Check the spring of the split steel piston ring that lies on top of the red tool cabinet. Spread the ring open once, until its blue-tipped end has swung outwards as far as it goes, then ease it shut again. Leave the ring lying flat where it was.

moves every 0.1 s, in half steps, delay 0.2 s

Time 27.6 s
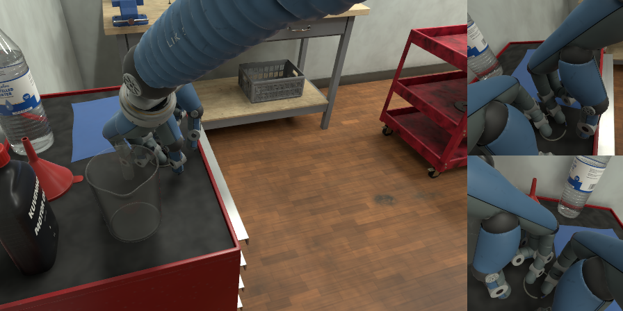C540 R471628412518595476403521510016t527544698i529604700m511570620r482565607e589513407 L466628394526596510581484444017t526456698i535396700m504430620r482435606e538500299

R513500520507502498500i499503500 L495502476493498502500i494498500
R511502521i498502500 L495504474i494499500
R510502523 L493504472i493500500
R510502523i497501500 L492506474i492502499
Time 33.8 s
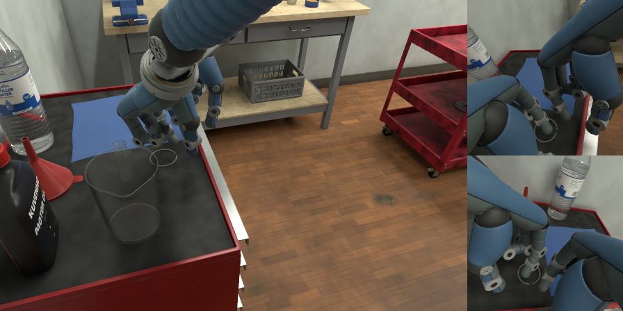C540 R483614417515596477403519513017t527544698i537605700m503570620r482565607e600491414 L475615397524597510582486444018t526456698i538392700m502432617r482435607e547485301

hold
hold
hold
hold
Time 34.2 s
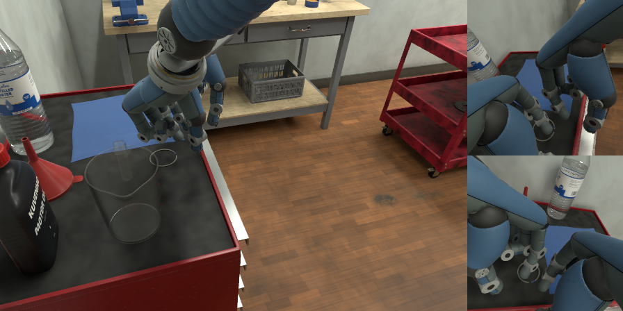C540 R483613417516596477403519513017t527544698i537605700m503570620r482565607e600490413 L477614397524597510582486445018t526456698i538392700m502432617r481435607e548483301

hold
R504494495 Lr501500500
R505492494
hold
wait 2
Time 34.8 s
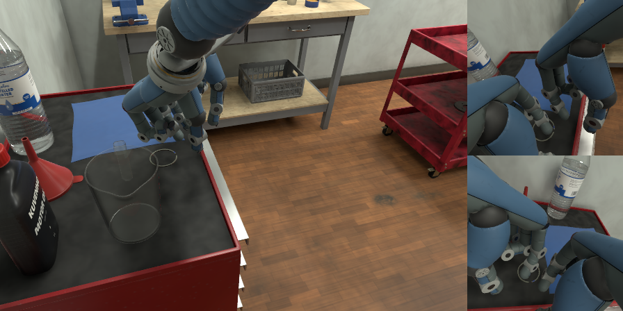C540 R484613417516596477403519513017t527544698i537605700m503570620r482565607e600490413 L477614397524597510582485444018t526456698i538392700m502432617r481435607e548483301

hold
R513486502502502501500t500493500i499508500 L507490498t500509500i498494500m501499501
R524474508t500484500i501515500 L514482498500500503500t500518500i498486500
R537458518503504502500t500478500i500522500 L524470498499500504500t500524500i497478499m500499501
R544450521503504502500t500475500i499524500 L531460499t500526500i501476500m500499501
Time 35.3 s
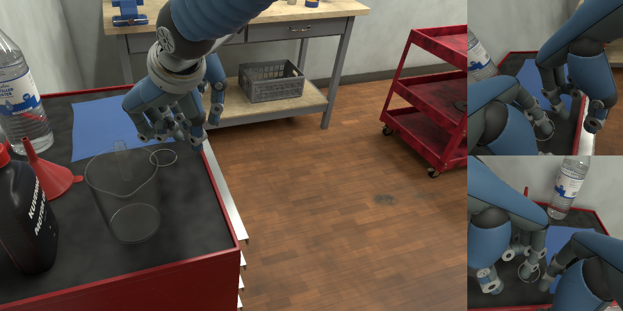C540 R484613418516596477403519513024t527540698i537610700m503570620r482565607e601487414 L477614397524597510582485444025t526461698i537388700m502432618r482435607e549483301

R546450522505506504500t500474500i498525500 L534454498496498505500t500526500i500475500m500499501
R541454519505506504500t500477500i496525499 L534454498498498503500t501521500i496477500m500499501
R532464514t500477500i496520500 L532458501498498503500t501521500i495480499
R522474507503504500500t500482499i495516498 L526464502t501517499i495485498
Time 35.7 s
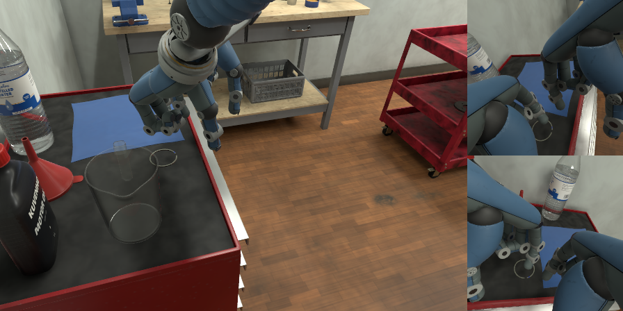C540 R491605421513597479403516517072t526508698i536642701m502570620r482565607e608477415 L482608397521597509583487445075t526494698i536356700m503431619r482435607e556476302

Rt500486498i498508499 L517476500t500514498i497491499
Ri499507498
Ri499505499 L504494495i498497499
hold
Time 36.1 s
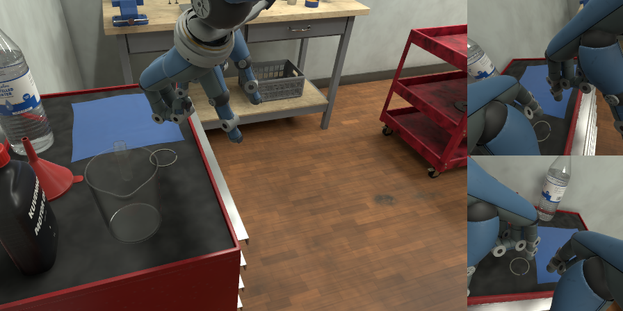C540 R494602423511597480403515519107t526484697i532663699m502570620r482565607e611474414 L485603398520598509583488446108t527517697i530335699m502430619r482435607e560472303

R502496497 L502494497500500500500i498499499
Ri498499500
hold
hold
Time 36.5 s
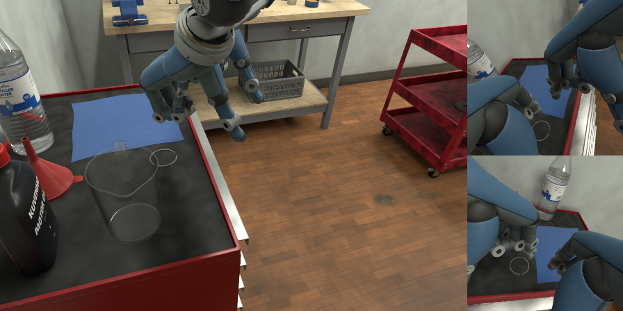C540 R494602423512597480403516519111t526482696i531668698m502570620r482565607e610474414 L485603398520598509583488446109t527518696i530335699m502431619r482435607e560472303

hold
Ri498501499
hold
hold
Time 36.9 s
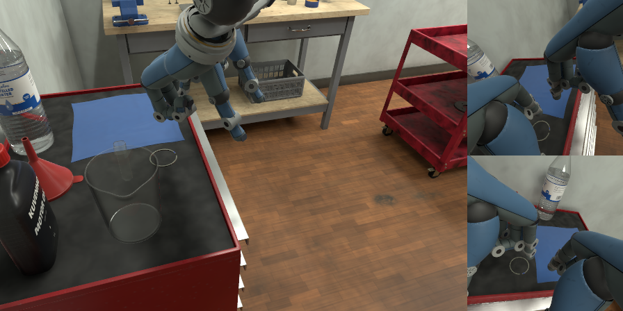C540 R494602423512597480403516519109t526482696i531666698m502569619r482565607e610474414 L486603398520598508583488446109t527518696i530336699m502431618r482435607e560472303

hold
hold
hold
hold
hold
hold
hold
hold
Ri499502499
hold
Lm500499501
Li499497498
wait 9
Ri499503499
hold
hold
hold
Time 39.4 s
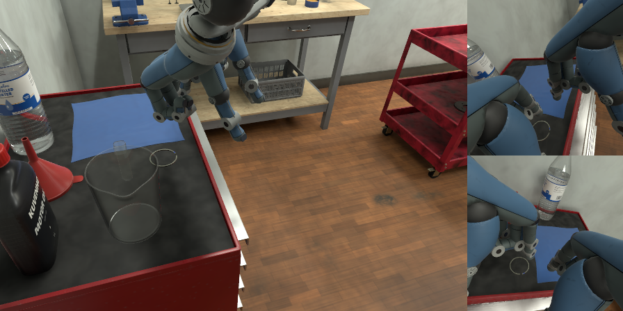C540 R494602423512597480403516519109t526482696i531666698m502569619r482565607e610474414 L486603398520598509583488446108t527518696i530336699m502431618r482435607e560472303

hold
Li500497498
hold
hold
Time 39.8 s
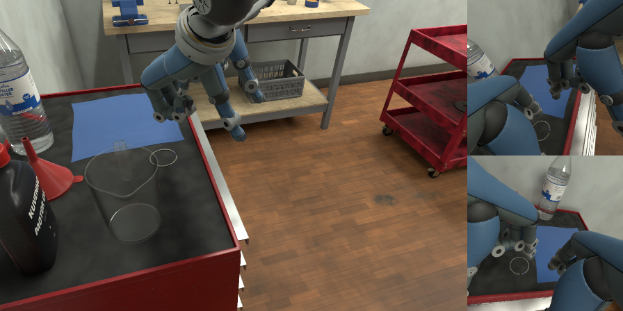C540 R494602423512597480403516519110t526482696i531668698m502570620r482565607e610474414 L486603398520598509583488446108t527518696i530336699m502431618r482435607e560472303

hold
hold
Ri498499500
hold
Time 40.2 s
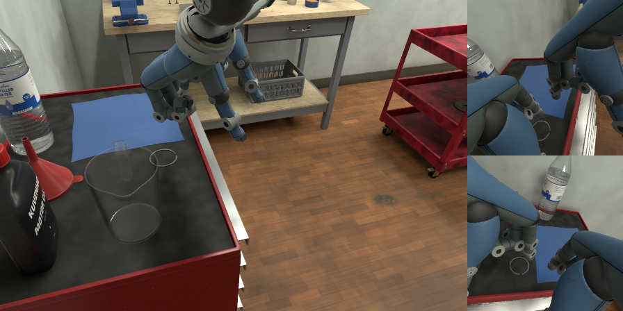C540 R494602423512597480403516519110t526482696i531668698m502570620r482565607e610474414 L486603398520598509583488446108t527518696i531337699m502431618r482435607e560472303

hold
hold
hold
hold
hold
Ri498500499
hold
Ri498501500
Ri499500500
hold
Ri499499500
hold
hold
hold
hold
hold
hold
hold
hold
hold
hold
hold
hold
hold
hold
hold
hold
hold
hold
hold
hold
hold
hold
hold
hold
hold
hold
hold
hold
hold
hold
hold
Li500496498
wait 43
Lm501499501
hold
hold
Li499495498
hold
hold
Li498496498
hold
hold
Li498495498
hold
hold
Li498496498
hold
hold
Li498496498
hold
hold
hold
hold
hold
hold
hold
hold
hold
hold
hold
hold
hold
hold
hold
hold
hold
hold
hold
hold
hold
hold
hold
hold
hold
hold
hold
hold
hold
hold
hold
hold
hold
hold
hold
hold
hold
hold
hold
done
